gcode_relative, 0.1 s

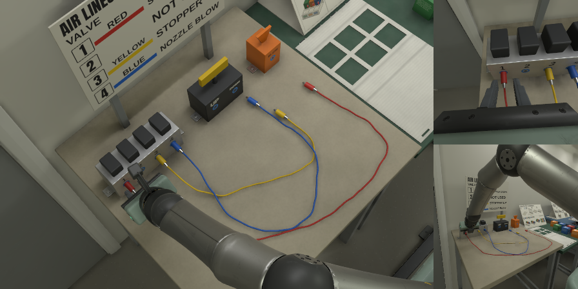R 272 -684 910, -2 -70 -71, -100 3 0, 29. Base. Camera 403 -187 2026, -27 -35 -89, -70 71 -7

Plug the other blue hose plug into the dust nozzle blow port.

G91 G1 X-16.4 Y4.8 Z2.3
